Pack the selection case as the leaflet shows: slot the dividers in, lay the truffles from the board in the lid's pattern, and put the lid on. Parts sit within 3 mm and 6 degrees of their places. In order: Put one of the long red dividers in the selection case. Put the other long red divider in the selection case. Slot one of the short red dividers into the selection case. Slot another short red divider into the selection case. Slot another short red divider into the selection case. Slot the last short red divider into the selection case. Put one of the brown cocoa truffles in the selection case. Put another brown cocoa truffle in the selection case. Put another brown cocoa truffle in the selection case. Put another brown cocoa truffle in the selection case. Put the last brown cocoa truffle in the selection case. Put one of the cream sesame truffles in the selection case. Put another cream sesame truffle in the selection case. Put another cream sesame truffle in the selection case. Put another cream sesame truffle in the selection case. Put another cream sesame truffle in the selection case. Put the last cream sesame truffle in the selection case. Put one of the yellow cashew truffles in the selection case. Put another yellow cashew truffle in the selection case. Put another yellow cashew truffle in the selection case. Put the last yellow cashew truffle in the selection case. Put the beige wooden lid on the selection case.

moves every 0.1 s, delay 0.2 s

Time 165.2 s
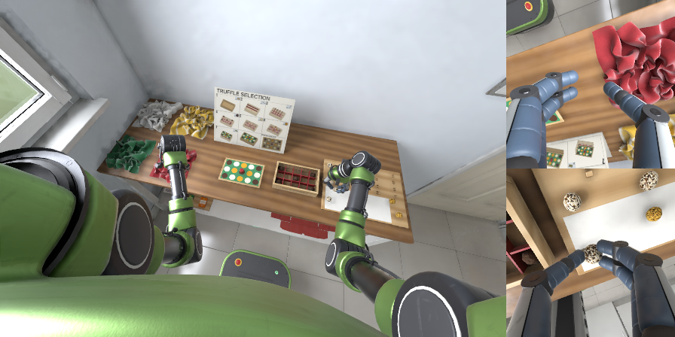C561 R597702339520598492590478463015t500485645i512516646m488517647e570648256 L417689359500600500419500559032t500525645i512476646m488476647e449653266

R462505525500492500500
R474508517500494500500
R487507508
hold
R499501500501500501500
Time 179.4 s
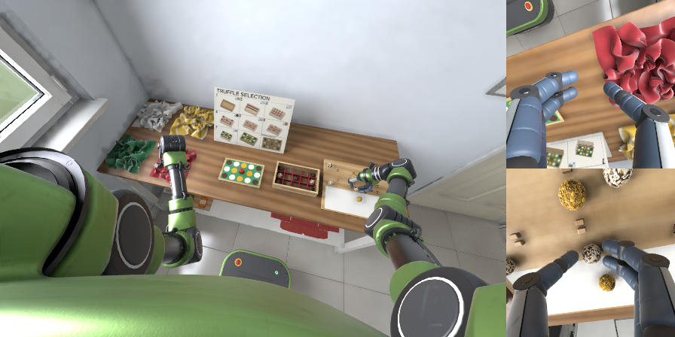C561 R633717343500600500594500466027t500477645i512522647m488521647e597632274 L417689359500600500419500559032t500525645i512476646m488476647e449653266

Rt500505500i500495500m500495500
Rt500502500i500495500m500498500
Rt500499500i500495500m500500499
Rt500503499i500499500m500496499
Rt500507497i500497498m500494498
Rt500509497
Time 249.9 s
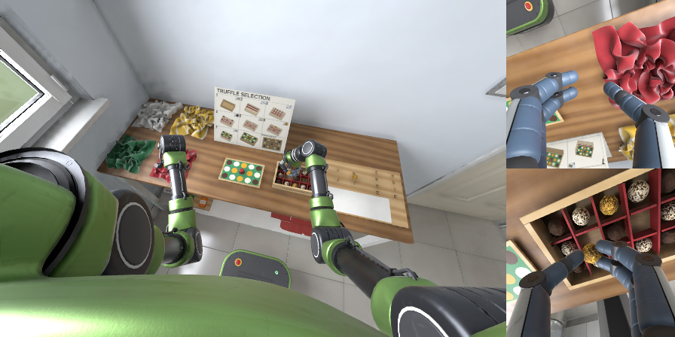C561 R548705360503600498587496451014t500484645i512515646m488514646e560646266 L417689359500600500419500559032t500525645i512476646m488476647e449653266

R501514499
R501518499
R501516499t500505499i500496499m500494498
Rt500502499i500499499m500498499
R500505499t500499500i500501500m500501500
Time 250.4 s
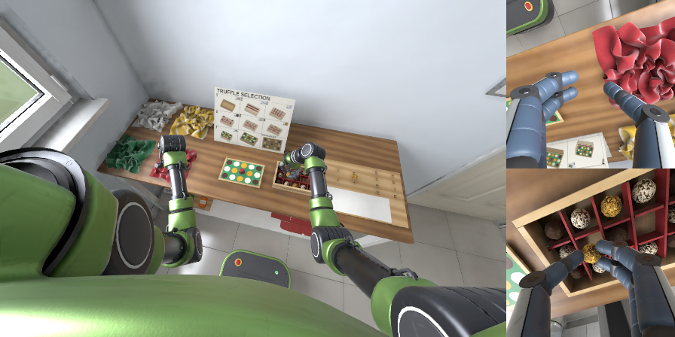C561 R548710360503600498587496451014t500484645i512515646m488514646e560646266 L417689359500600500419500559032t500525645i512476646m488476647e449653266

Rt500498500i500502500m500502500
Rt500497500i500503500m500503500
hold
Ri500502500m500504500
Ri500502500
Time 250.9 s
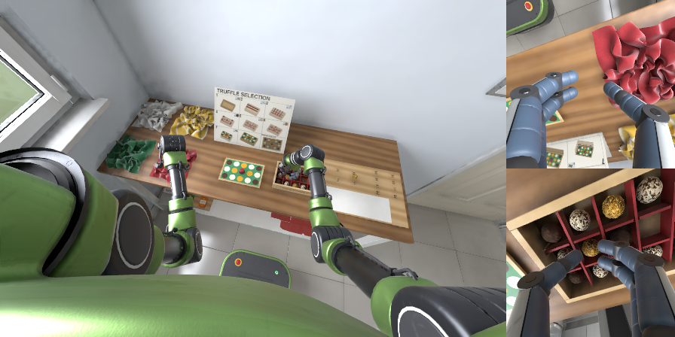C561 R548712360503600499587497451019t500481645i512518646m488517646e560645266 L417689359500600500419500559032t500525645i512476646m488476647e449653266

Rt500499500
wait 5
R501500498
hold
hold
R501499499
hold
hold
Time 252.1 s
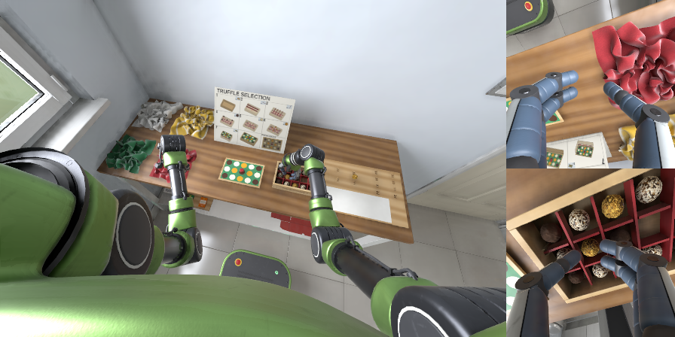C561 R548712360503600499587497451024t500479645i512520646m488520647e560646266 L417689359500600500419500559032t500525645i512476646m488476647e449653266

hold
R501491499
R504482499500501500500t500496500i500504500m500504500
R517475499500506500500
R533474499500511500500m500503500
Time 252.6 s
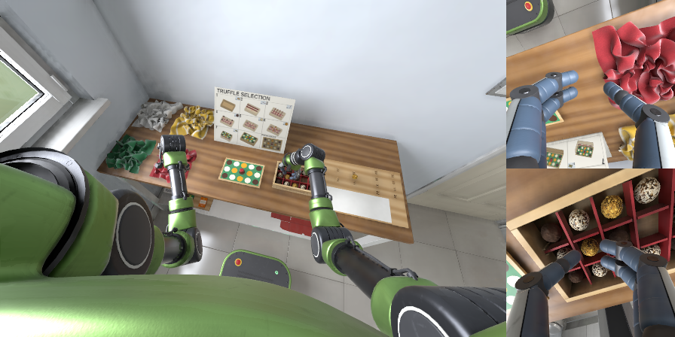C561 R548710360503600499587497451024t500479645i512520646m488520647e560646266 L417689359500600500419500559032t500525645i512476646m488476647e449653266

R549481499500517501500t500499500
R560490499500520501500
R566496499500523501500
R568499499501523500500
R569499499501524500500
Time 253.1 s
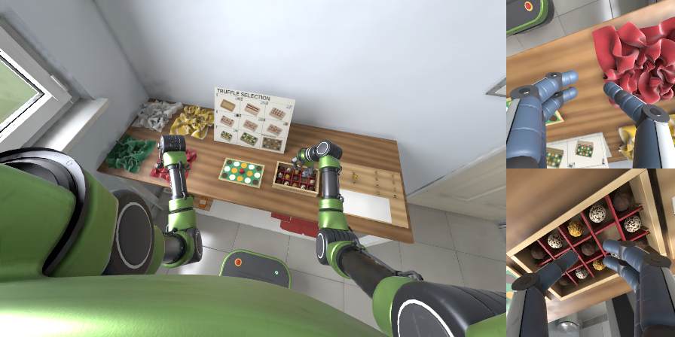C561 R565703360502600498576497435031t500475645i512524646m488524647e563646264 L417689359500600500419500559032t500525645i512476646m488476647e449653266

R568499499501523500500
R568499500501524500500
R568499499501524500500
R568499499501524499500
R568499499501523499500
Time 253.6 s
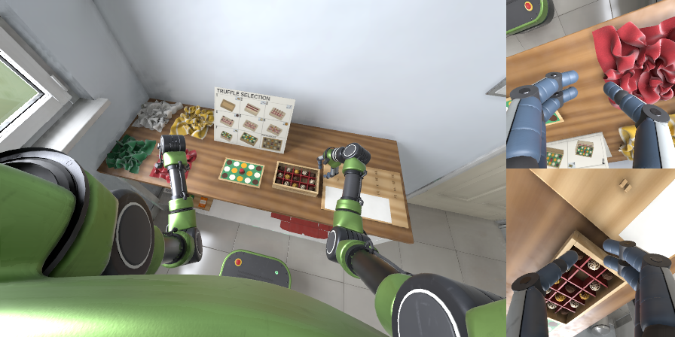C561 R593703360500600499549499413031t500475645i512524646m488524647e571646264 L417689359500600500419500559032t500525645i512476646m488476647e449653266

R568499500501523499500
R568500499501523500500
R565502499501523500500
R559506499501521500500
R543512499500515499500
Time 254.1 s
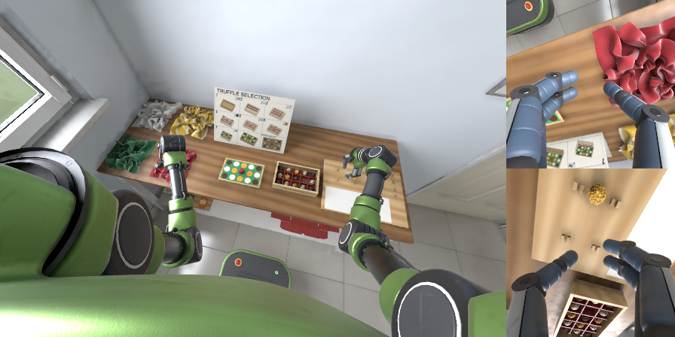C561 R622703360499600500517500402031t500475645i512524646m488524647e581642268 L417689359500600500419500559032t500525645i512476646m488476647e449653266

R526516499500509499500
R511513499
hold
hold
hold
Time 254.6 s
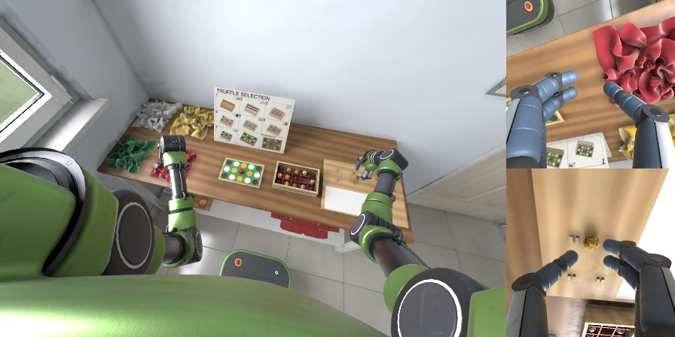C561 R636708360500600500500500400031t500475645i512524646m488524647e588637272 L417689359500600500419500559032t500525645i512476646m488476647e449653265

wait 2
R500507499
R500515499
R500521499
R499521499
R499515499
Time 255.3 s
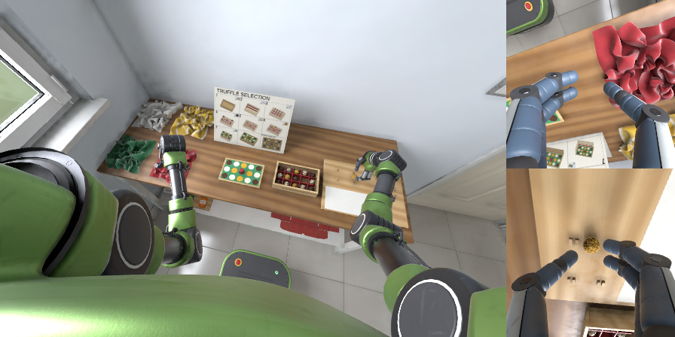C561 R636710360500600500500500400031t500475645i512524646m488524647e588637272 L417689359500600500419500559032t500525645i512476646m488476647e449653266

hold
hold
Rt500504500i500497500m500496500
Ri500496500
Rt500504500i500496500m500495500
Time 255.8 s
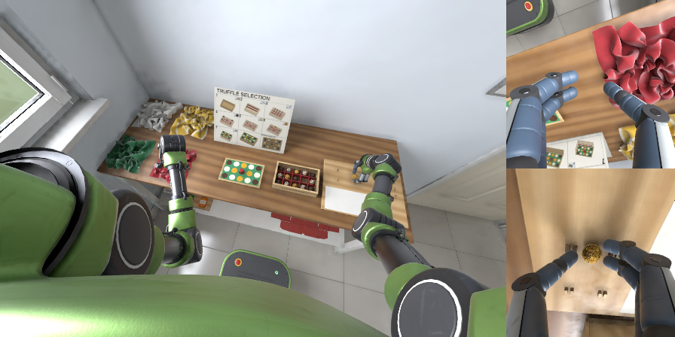C561 R636716360500600500500500400031t500475645i512524646m488523646e589636274 L417689359500600500419500559032t500525645i512476646m488476647e449653266

Rt500499500i500496500m500495500
Rt500499500i500496500m500495500
Ri500496500m500495500
Ri500496500m500495500
Ri500496500m500495500
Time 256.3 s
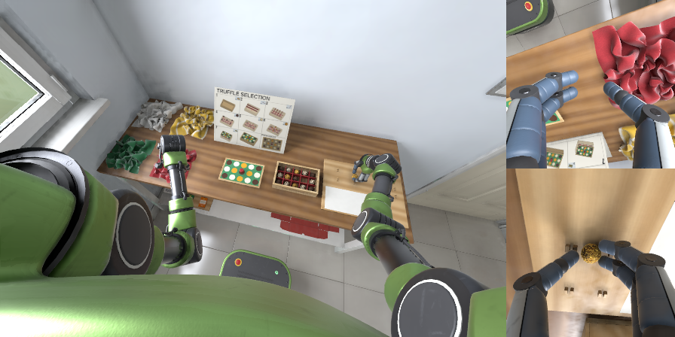C561 R636716360500600500500500400023t500476646i512518646m488516646e589636274 L417689359500600500419500559032t500525645i512476646m488476647e449653266

Ri500496500m500495500
Ri500496500m500495500
Ri500496500m500495500
Ri500496500m500500499
Ri500495500m500501500
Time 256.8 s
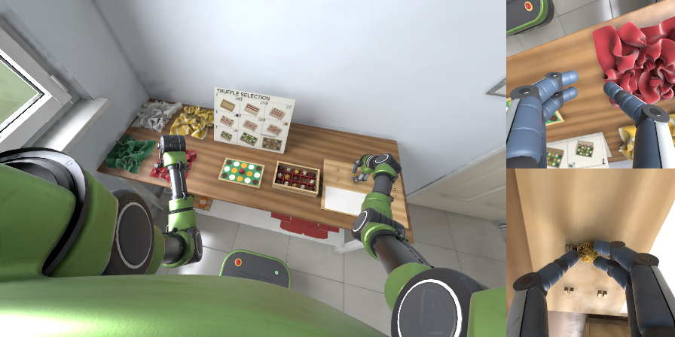C561 R636716360500600500500500400018t500476646i512512646m488510647e589636274 L417689359500600500419500559032t500525645i512476646m488476647e449653266

Rt500501500i500499500m500498500
Rt500505499i500498499m500495499
Rt500507498i500497498m500494498
Ri500496498
Rt500507498m500495498
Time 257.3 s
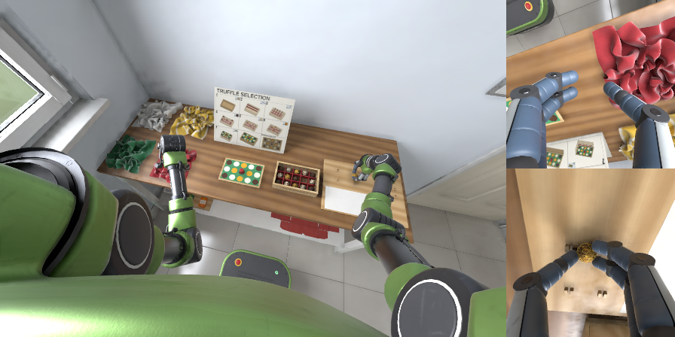C561 R636716360500600500500500400016t500476646i512510647m488508647e589636274 L417689359500600500419500559032t500525645i512476646m488476647e449653266

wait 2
Rt500507498m500495498
R500498498i500496499
R500491499
R499481499t500508498m500494498
R493466498500497500500t500508498i500495498
R484458497500493500500
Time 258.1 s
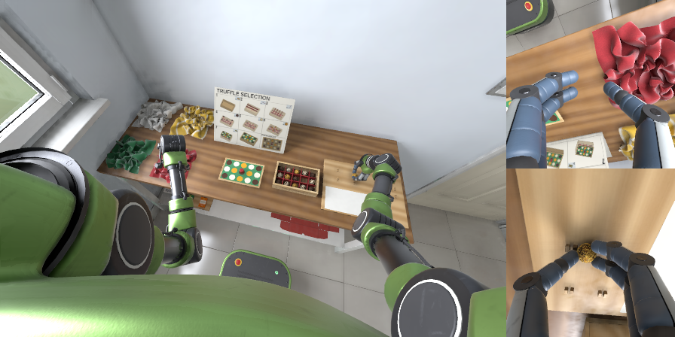C561 R636716360500600500500500400014t500477645i512509646m488508647e589636274 L417689359500600500419500559032t500525645i512476646m488476647e449653265

R470466496500487500500m500493497
R458479496499482500500t500508498m500492497
R450491495499478500500
R447496495499476500500
R447499495499476500500
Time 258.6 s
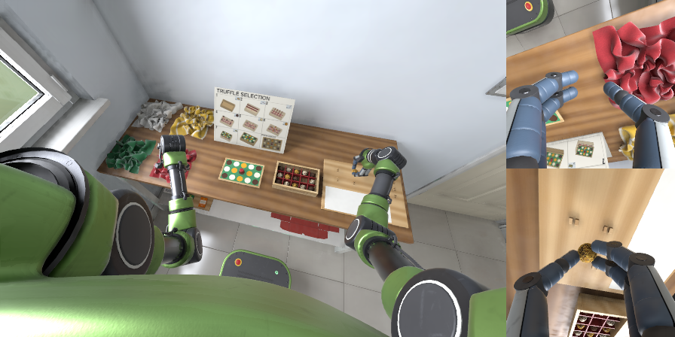C561 R628703360500600500512500401014t500478645i512509646m488508647e584640269 L417689359500600500419500559032t500525645i512476646m488476647e449653266

R446499495499476500500
R447500494499476500500
R446499495499476500500
R446500495499476500500
R446499495499476501500
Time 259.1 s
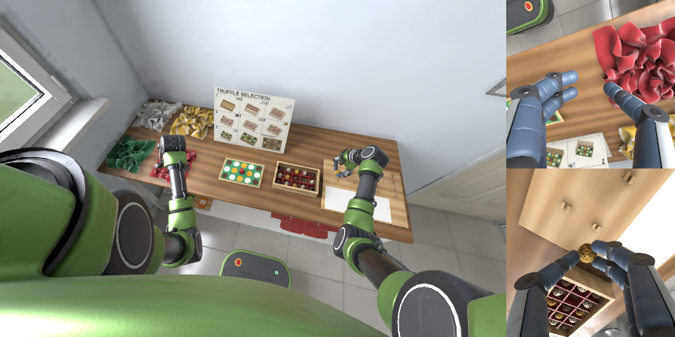C561 R606702358502600499545498411014t500478645i512509646m488508647e576644264 L417689359500600500419500559032t500525645i512476646m488476647e449653266

R447500494499476501500
R447499494499476500500
R449500495499477500500
R452502495500479500500
R462505496500483500500
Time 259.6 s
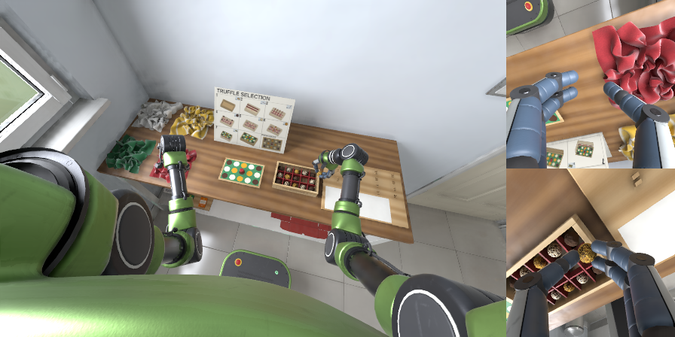C561 R584702356503600498573497432014t500478645i512509646m488508647e569646262 L417689359500600500419500559032t500525645i512476646m488476647e449653266

R473508496500488500500
R485507498500493500500
R493504499500497501500
hold
R500500499
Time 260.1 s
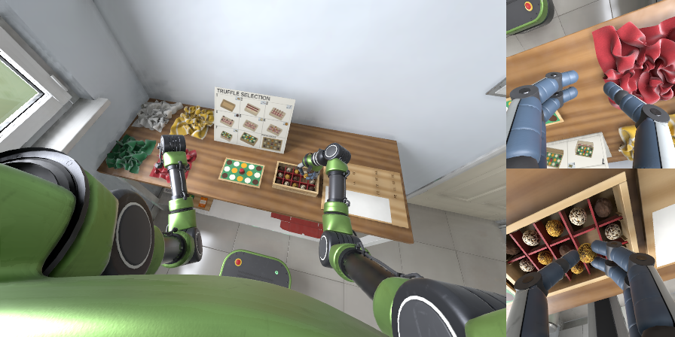C561 R569705355504600499587496451014t500478645i512509646m488508647e565647262 L417689359500600500419500559032t500525645i512476646m488476647e449653266

hold
hold
R501506499
R501513498
R501517498
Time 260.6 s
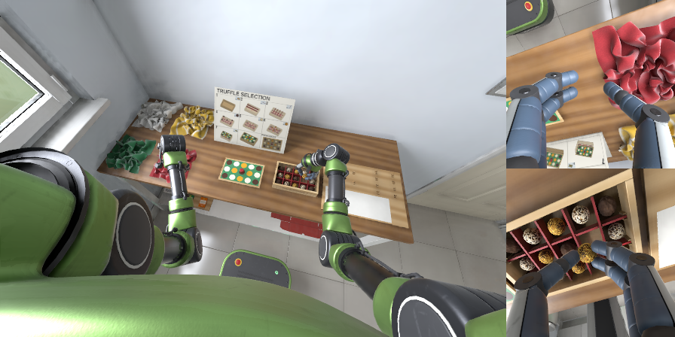C561 R568705355503600499587497451014t500478645i512509646m488508647e565647262 L417689359500600500419500559032t500525645i512476646m488476647e449653266

R501516498t500506498m500494497
R501511499t500502499i500498499m500498499
Rt500499500i500501500m500501500
Rt500498500i500503500m500502500
Rt500497500i500504500m500503500
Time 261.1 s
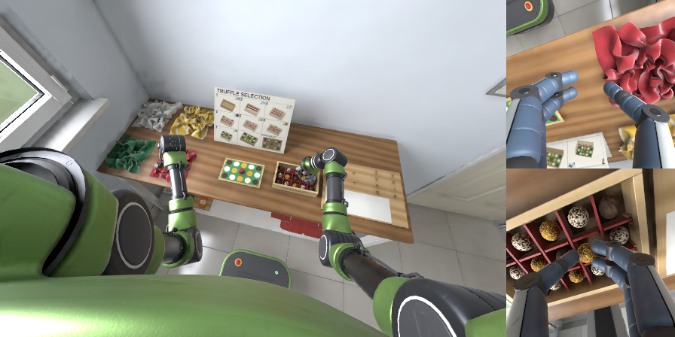C561 R568711355503600498587497451015t500477645i512510646m488508647e565647262 L417689359500600500419500559032t500525645i512476646m488476647e449653266

hold
Rt500499500i500507500m500508500
Rt500503500m500509500
Rt500505500m500507500
Rt500505500
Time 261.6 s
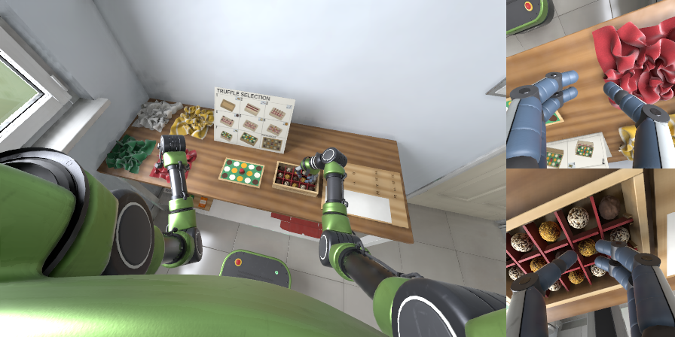C561 R568712355503600499587497451023t500474645i512516646m488514647e565647262 L417689359500600500419500559032t500525645i512476646m488476647e449653266

hold
hold
hold
R500490499
R499480499500499500500
R493465498500495500500
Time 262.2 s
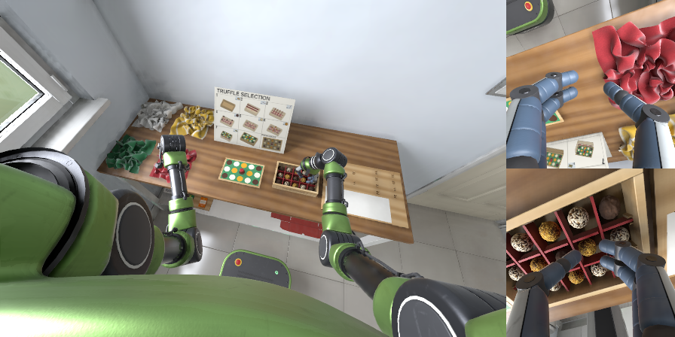C561 R568711355503600499587497451022t500480645i512519646m488519647e565647262 L417689359500600500419500559032t500525645i512476646m488476647e449653266

R486455497500490501500
R479450495501485502500
R475452495501483502500
R477461495500484502500
R482471496500487502500
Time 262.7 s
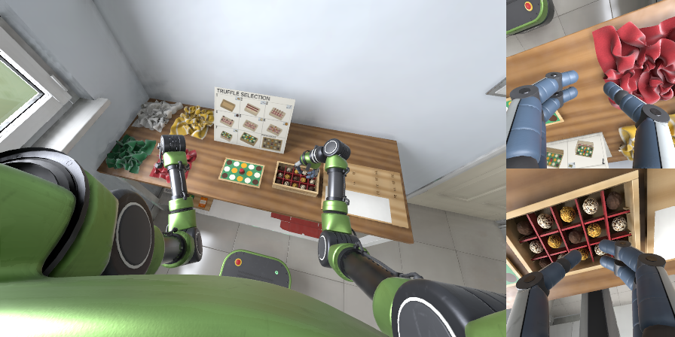C561 R564696354502600500593498462022t500480645i512519646m488519647e565647262 L417689359500600500419500559032t500525645i512476646m488476647e449653266

R489483497
hold
hold
hold
hold
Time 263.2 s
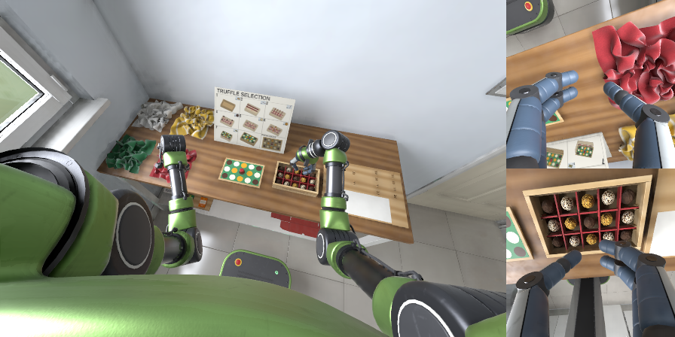C561 R557686353500600500597500475022t500480645i512519646m488519647e563646264 L417689359500600500419500559032t500525645i512476646m488476647e449653266

R505505499499500498500t500491500i500509500m500508499
R512511500499500496500t500483500i500517500m500517499
R522520501498500493500t500483500i500518500m500518500
R530528501498499491500i500512500m500512500
R535533502498499489500
R535534502498500488500
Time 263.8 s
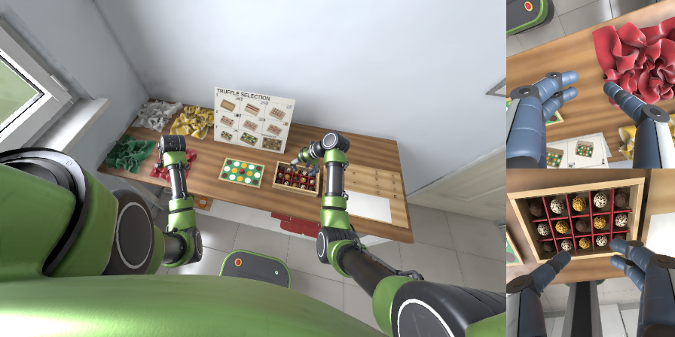C561 R562691353505600498597495476054t500464645i512535647m488535647e564646265 L417689359500600500419500559032t500525645i512476646m488476647e449653266

R530528501498500490500
R523521500498500492500
R513512500
hold
hold
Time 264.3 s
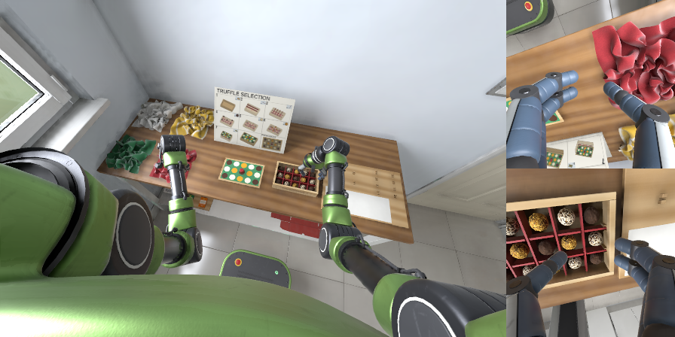C561 R575703354519598495595480476059t500461645i512538647m488538646e566645267 L417689359500600500419500559032t500525645i512476646m488476647e449653266

hold
hold
R501506499
R501513499
R501515499
R501513499
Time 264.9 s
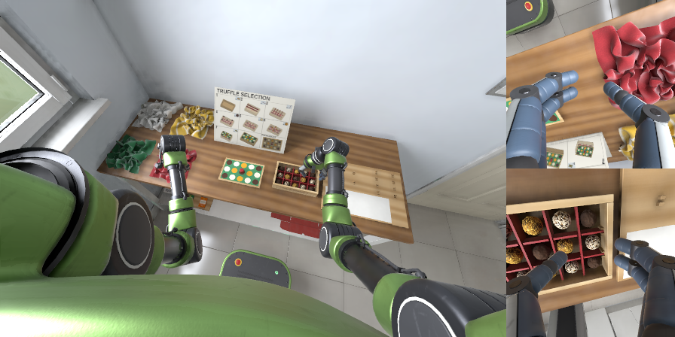C561 R576705354520598495595479477059t500461645i512538647m488538646e566644268 L417689359500600500419500559032t500525645i512476646m488476647e449653266

R501509499
R501506498
R502503498
R502501497
R503501496
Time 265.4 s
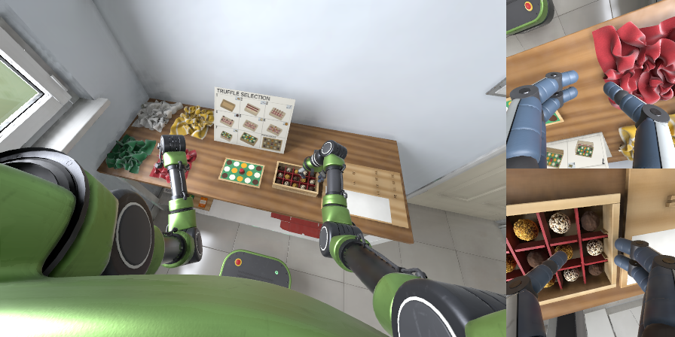C561 R576710354520598495595479477059t500461645i512538647m488538646e566644268 L417689359500600500419500559032t500525645i512476646m488476647e449653266

R503501496
hold
R502500497
R502498498500500499500
R501494498
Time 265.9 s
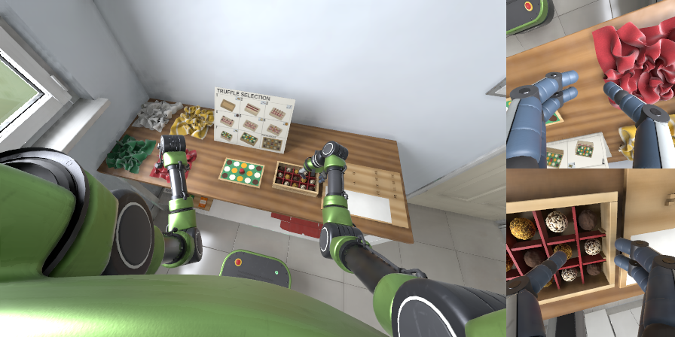C561 R577710354520598495595480476060t500461645i512538647m488538646e566645267 L417689359500600500419500559032t500525645i512476646m488476647e449653266

R501488499
R499480498500500500500
R492475492501500504500
R483473485502500508500
R475476479503500512500
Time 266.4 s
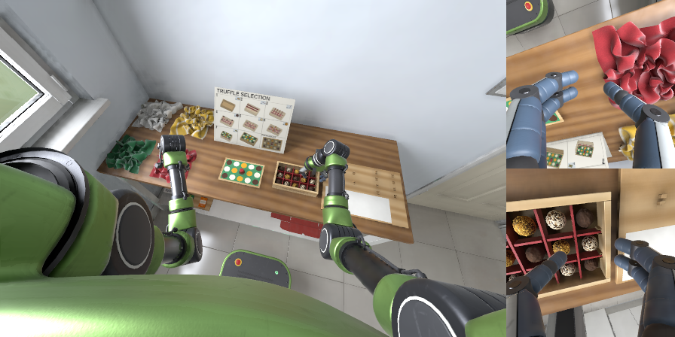C561 R577705353520598495595479476060t500461645i512538647m488538646e566645267 L417689359500600500419500559032t500525645i512476646m488476647e449653266

R472481477503500514500
R475487479503500513500
R481492483502500510500
R489495490
hold
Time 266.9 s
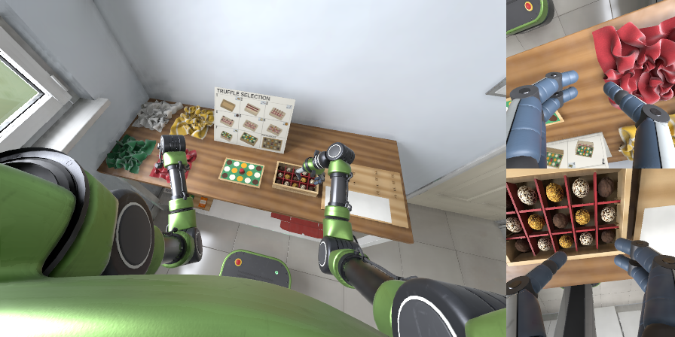C561 R567697346504600500597496476060t500461645i512538647m488538646e565648258 L417689359500600500419500559032t500525645i512476646m488476647e449653266

hold
hold
hold
R506502498500500499500
R514505498499500497500
R526509497498500493500
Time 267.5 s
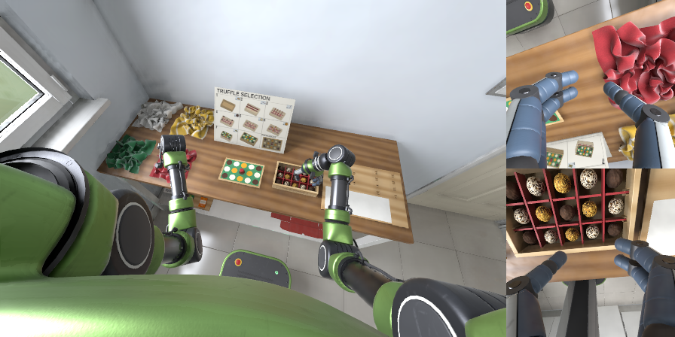C561 R565696344500600500597500476060t500461645i512538647m488538646e564649255 L417689359500600500419500559032t500525645i512476646m488476647e449653266

R535511496498500490500
R542513496498500489500
R543514496497500488500
R536512496498500490500
R527509497498500492500
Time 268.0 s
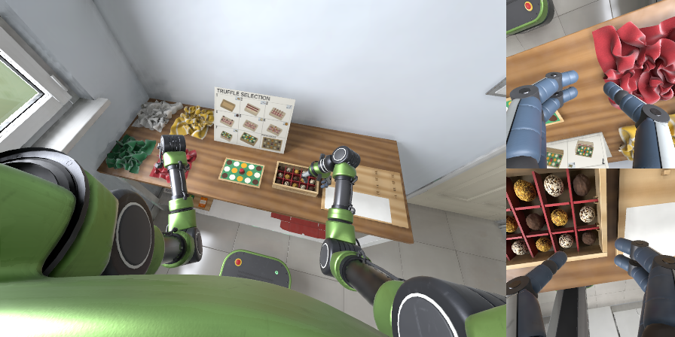C561 R577701343511599497596488476060t500461645i512538647m488538646e566649256 L417689359500600500419500559032t500525645i512476646m488476647e449653266

R516505497
hold
hold
hold
hold
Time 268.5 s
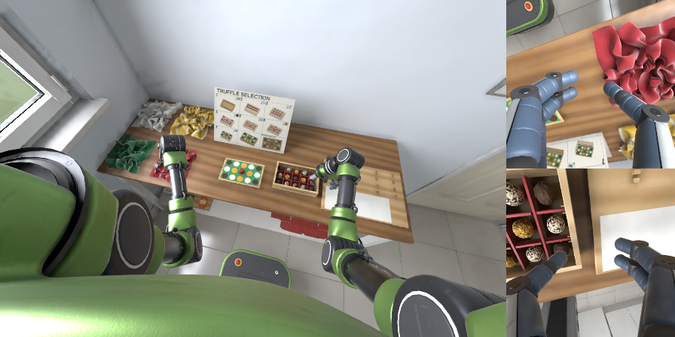C561 R586704342520598495595480476060t500461645i512538647m488538646e567648258 L417689359500600500419500559032t500525645i512476646m488476647e449653266

R500506499
R500512499
R501514499
R501512500
R501509499
R500506499
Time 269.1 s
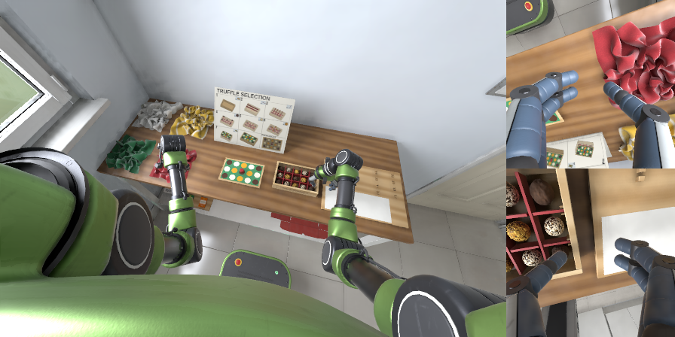C561 R587708342520598495595479476060t500461645i512538647m488538646e567648258 L417689359500600500419500559032t500525645i512476646m488476647e449653266

R499503497
R499501497
hold
R500500497
R500498498
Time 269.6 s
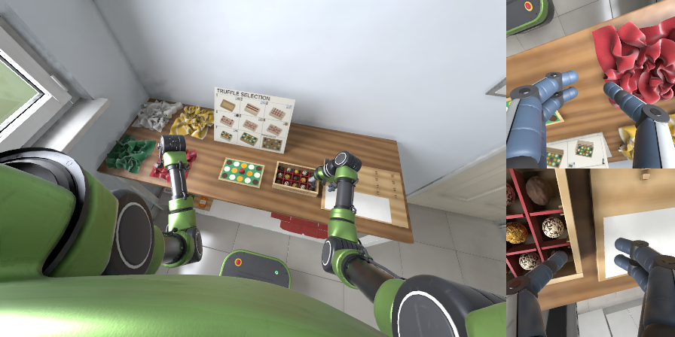C561 R586710342520598495595480476059t500461645i512538647m488538646e567648257 L417689359500600500419500559032t500525645i512476646m488476647e449653266

R500494498t500499500
R500487499
R498480498
R490474492501500504500
R481473484502500508500
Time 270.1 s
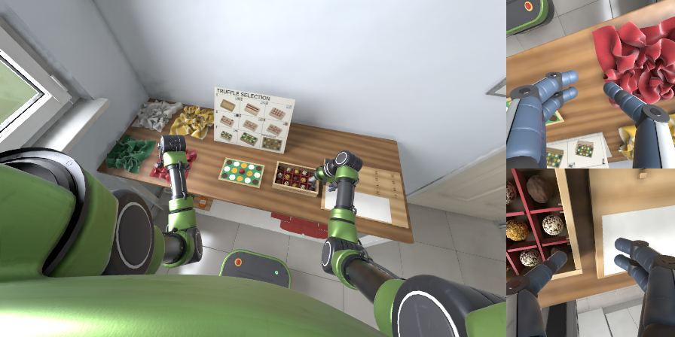C561 R586707341520598495595480476060t500461645i512538647m488538646e567648257 L417689359500600500419500559032t500525645i512476646m488476647e449653266

R472476477503500512500
R469482475503500514500
R472487478503500512500
R479492483502500509500
R487495489501500506500
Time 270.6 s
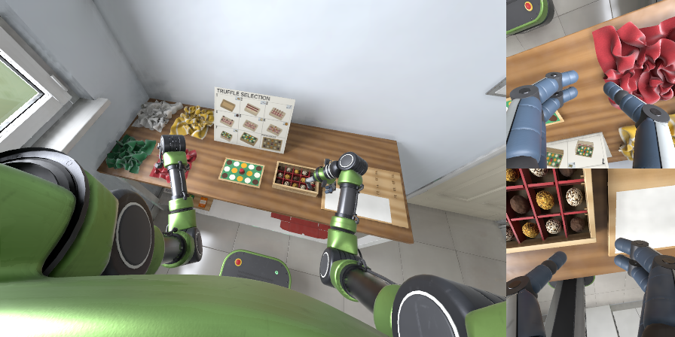C561 R577698335507600499597493476060t500461645i512538647m488538646e565651250 L417689359500600500419500559032t500525645i512476646m488476647e449653266

hold
R498499498
hold
hold
R501501506500500498500
R502504514499500496500
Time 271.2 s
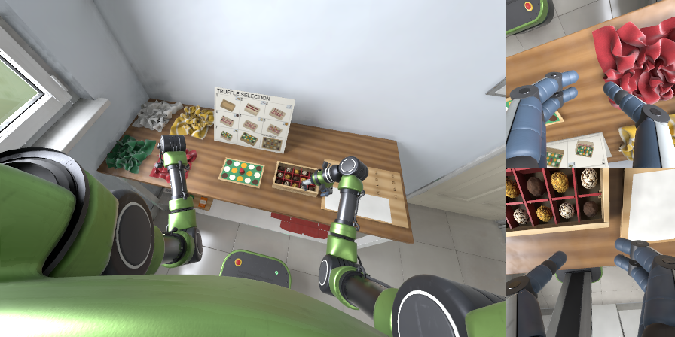C561 R572696331500600500597500476060t500461645i512538647m488538646e564652245 L417689359500600500419500559032t500525645i512476646m488476647e449653266

R504508527498500493500
R505512537498500491500
R506513544498500489500
R506513545498500488500
R505511538498500490500
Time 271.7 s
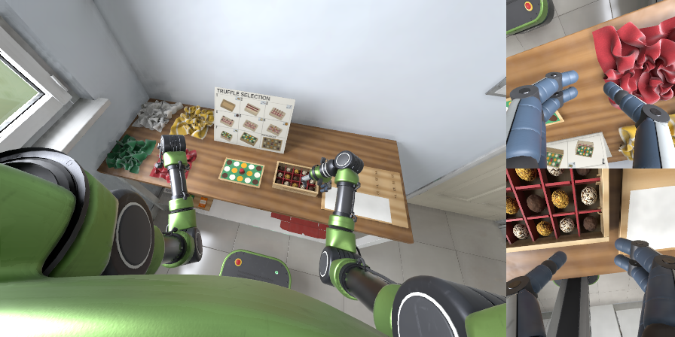C561 R573698337505600498597494476060t500461645i512538647m488538646e565650253 L417689359500600500419500559032t500525645i512476646m488476647e449653266

R504508528499500492500
R502504515
R502501506
hold
hold
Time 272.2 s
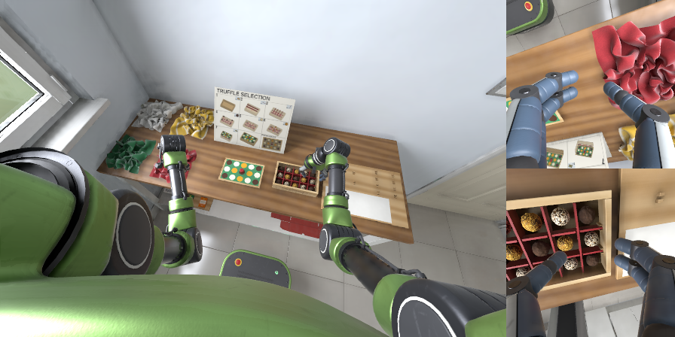C561 R576704353520598495595480476060t500461645i512538647m488538646e566645267 L417689359500600500419500559032t500525645i512476646m488476647e449653265

hold
R500507500
R501514500
R501516499
R501512499
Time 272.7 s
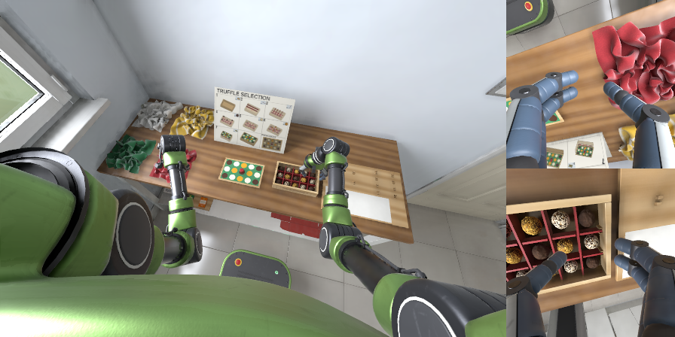C561 R576704354520598495595479476060t500461645i512538647m488538646e566645267 L417689359500600500419500559032t500525645i512476646m488476647e449653266

R501508498
R501506498
R502504497
R502501497
R502500497
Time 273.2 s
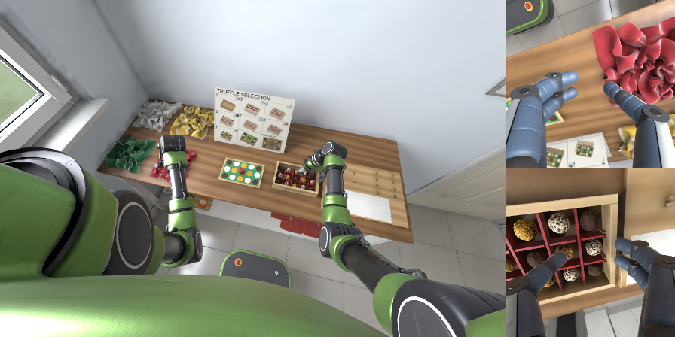C561 R576709354520598495595479476060t500461645i512538647m488538646e566644268 L417689359500600500419500559032t500525645i512476646m488476647e449653266

hold
R501497499
R501494499
R501487499t500501500
R499480498
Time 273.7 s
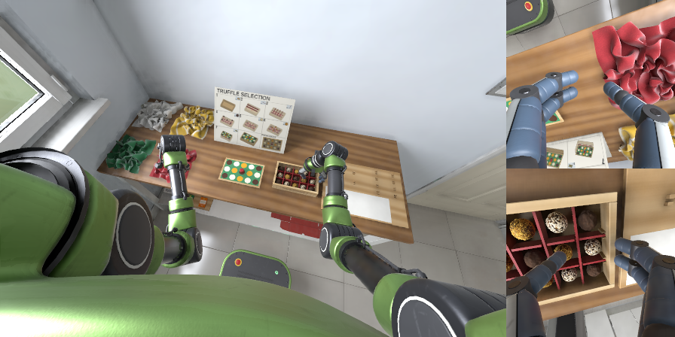C561 R577710354520598495595479476060t500460645i512538647m488538646e566645267 L417689359500600500419500559032t500525645i512476646m488476647e449653266

R492474492501500504500
R483473485502500508500
R475476478503500512500
R472482476503500514500
R475488478502500513500
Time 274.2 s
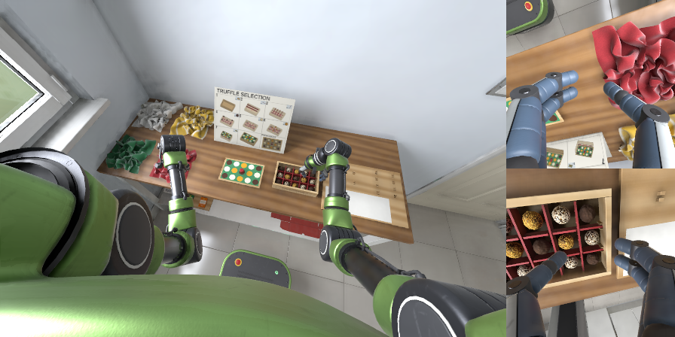C561 R575702352517599496596483476060t500461645i512538647m488538646e566646264 L417689359500600500419500559032t500525645i512476646m488476647e449653265

R481492483502500510500
R489495490
hold
hold
hold
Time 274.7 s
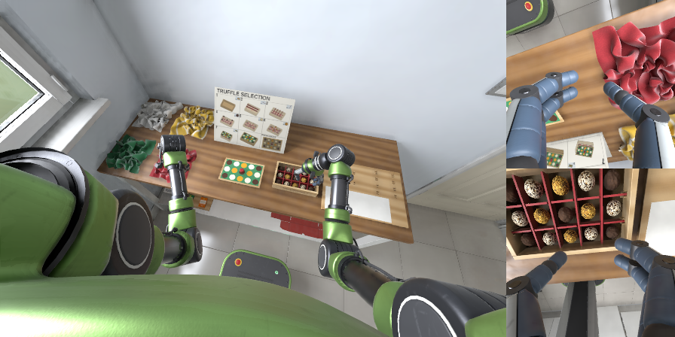C561 R565697344501600500597499476060t500461645i512538647m488538646e564649256 L417689359500600500419500559032t500525645i512476646m488476647e449653266

hold
R495502501499500499500
R488504504499500497500
R477508509498500493500
R469511513498499490500
R463514515498499489500
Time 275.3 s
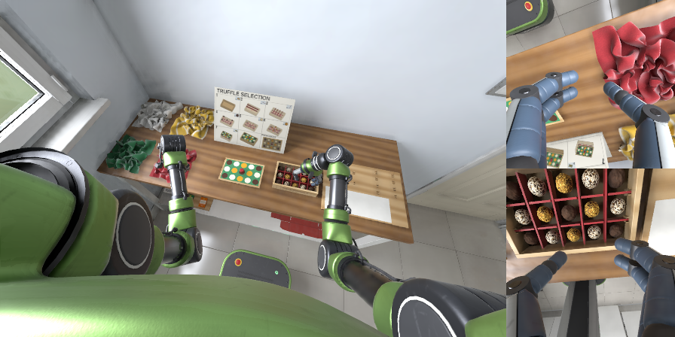C561 R563697345502600499597498476060t500461645i512538647m488538646e564649256 L417689359500600500419500559032t500525645i512476646m488476647e449653266

R462514515498500489500
R468512512498500490500
R476508509499500493500
R486505505500500496500
R494502501500500498500
